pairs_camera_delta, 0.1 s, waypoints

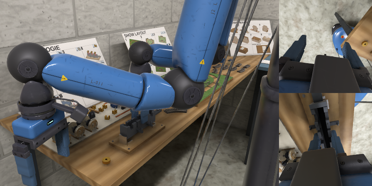R 0 84 830, -1 93 37, 79 24 -57, 30. L -198 153 521, 0 93 37, 37 -35 86, 94. Base. Camera 460, 0 -93 -37

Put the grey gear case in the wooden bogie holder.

R: position x=+0 y=+6 z=+3 grip=-9 | L: position x=+0 y=+0 z=+0 | base forward=+0 left=+0 turn_left=+0.0
